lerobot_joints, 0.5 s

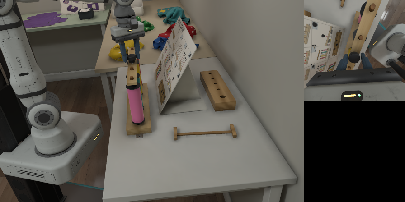R joints -36 -8 111 0 77 -98, 345 206 232, 0 0 -100, -72 -70 0, 40. Torso joints 332. Camera 734 -673 623, -30 80 -53, 95 29 -9
{"j1.pos": -35.8, "j2.pos": -7.8, "j3.pos": 111.1, "j4.pos": 0.0, "j5.pos": 77.0, "j6.pos": -98.3, "grip.pos": 37, "t1.pos": 331.7}

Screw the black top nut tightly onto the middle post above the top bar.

{"j1.pos": -35.7, "j2.pos": -7.8, "j3.pos": 111.0, "j4.pos": 0.2, "j5.pos": 76.9, "j6.pos": -161.3, "grip.pos": 27, "t1.pos": 331.7}
